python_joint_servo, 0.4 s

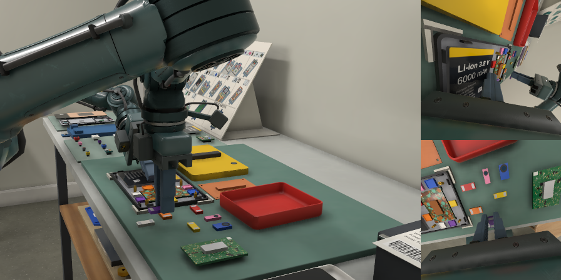R joints 117 32 -112 120 -72 73 -100, 359 -95 51, 0 1 -100, 0 -100 -1, 13. L joints 83 63 -96 116 -50 39 -153, 398 93 35, 2 -84 -54, -1 -54 84, 0. Torso joints 245. Base. Camera 118 -780 341, 41 88 -25, 91 -42 2
right.servo_j([2.051, 0.558, -1.960, 2.092, -1.264, 1.269, -1.737])
right.gripper.move(0.013)
left.servo_j([1.442, 1.103, -1.669, 2.032, -0.868, 0.688, -2.672])
left.gripper.move(0.000)
torso.move(0.245)
base.move(0.000, 0.000, 0.000)

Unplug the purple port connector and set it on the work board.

right.servo_j([2.021, 0.625, -2.013, 2.137, -1.333, 1.245, -1.754])
right.gripper.move(0.000)
left.servo_j([1.442, 1.083, -1.706, 2.024, -0.913, 0.694, -2.645])
torso.move(0.243)
